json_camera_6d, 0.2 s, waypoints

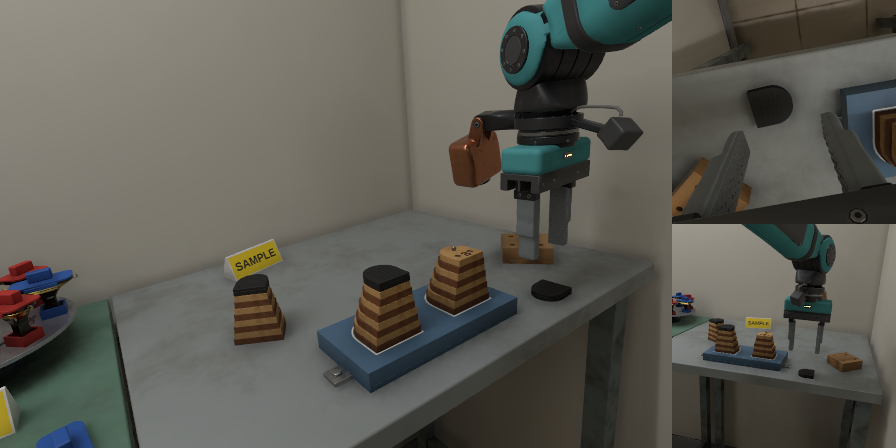R 256 22 500, 11 96 27, -82 24 -52, 55. Camera 263, -11 -95 -28
{"arm": {"position": [0.256, 0.022, 0.500], "rotation": [0.567, 0.165, -0.807, -0.817, 0.239, -0.525], "gripper": 0.055}}

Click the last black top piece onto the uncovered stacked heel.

{"arm": {"position": [0.270, 0.056, 0.515], "rotation": [0.568, 0.169, -0.806, -0.815, 0.248, -0.523], "gripper": 0.055}}
